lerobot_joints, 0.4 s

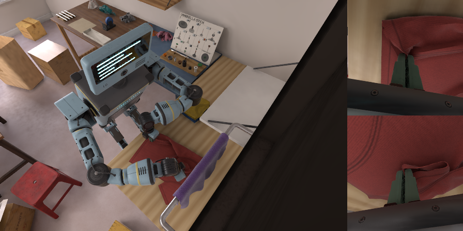R joints 111 22 -83 77 -90 71 -20, 602 -39 808, 5 37 -93, -96 29 7, 3. L joints 114 11 -92 120 -99 91 26, 330 -15 809, 0 0 -100, 99 11 0, 3. Torso joints 335. Base. Camera 848 -311 1854, -42 40 -81, 73 68 -4
{"right_j1.pos": 110.5, "right_j2.pos": 22.1, "right_j3.pos": -83.2, "right_j4.pos": 77.3, "right_j5.pos": -90.0, "right_j6.pos": 70.8, "right_j7.pos": -19.9, "right_grip.pos": 3, "left_j1.pos": 113.6, "left_j2.pos": 10.5, "left_j3.pos": -92.3, "left_j4.pos": 120.2, "left_j5.pos": -99.2, "left_j6.pos": 91.0, "left_j7.pos": 26.0, "left_grip.pos": 2, "t1.pos": 334.8, "forward.pos": 0.0, "left.pos": 0.0, "turn_left.pos": 0.0}

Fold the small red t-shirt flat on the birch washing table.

{"right_j1.pos": 112.4, "right_j2.pos": 22.2, "right_j3.pos": -83.5, "right_j4.pos": 80.7, "right_j5.pos": -92.3, "right_j6.pos": 70.7, "right_j7.pos": -17.5, "right_grip.pos": 5, "left_j1.pos": 114.2, "left_j2.pos": 11.1, "left_j3.pos": -91.5, "left_j4.pos": 122.1, "left_j5.pos": -98.2, "left_j6.pos": 91.6, "left_j7.pos": 27.1, "left_grip.pos": 5, "t1.pos": 334.8, "forward.pos": -0.2, "left.pos": 0.0, "turn_left.pos": 0.0}
